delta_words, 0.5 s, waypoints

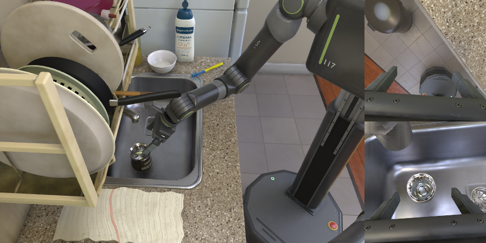R -122 873 730, -58 82 3, 5 0 100, 102. L 255 775 183, 0 100 0, -67 0 74, 110. Camera 1021, 0 73 68, 100 0 0

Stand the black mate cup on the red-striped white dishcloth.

R left 5 down 34 near 12 tipright 5 L right 0
